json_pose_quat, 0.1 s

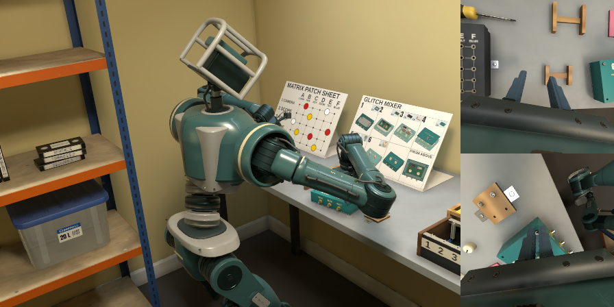R 397 -195 57, 0 2 -100, -96 30 1, 8. L 425 162 114, 45 -9 -89, -18 -98 0, 40. Base. Camera -654 -1226 828, 47 80 -37, 84 -53 -9
{"right": {"position": [0.397, -0.195, 0.057], "rotation": [0.006, -0.593, 0.805, 0.007], "gripper": 0.008}, "left": {"position": [0.425, 0.162, 0.114], "rotation": [0.024, 0.968, -0.088, 0.235], "gripper": 0.040}, "base": [0.000, 0.000, 0.000]}

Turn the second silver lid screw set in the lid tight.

{"right": {"position": [0.397, -0.195, 0.058], "rotation": [0.006, -0.607, 0.795, 0.008], "gripper": 0.018}, "left": {"rotation": [0.024, 0.968, -0.088, 0.234]}}
